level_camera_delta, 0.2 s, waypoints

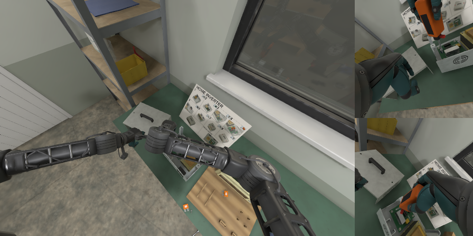R -52 572 248, 1 100 0, 27 0 96, 36, tips 13 20 124, 21 71 125, 4 72 126, -13 69 122. L -220 654 238, -1 100 0, -52 0 -85, 6, tips 18 -32 106, 18 -62 108, 7 -43 74, -10 -40 66. Base. Head 11 59. Camera 827, 0 86 52, 100 0 0

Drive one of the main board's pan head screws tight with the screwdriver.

R499505500500500500485t504542484i499477492m501486495r501493498 L500500500500500500501t500500500i500500500m500500500r500500500 B500500500 E500500
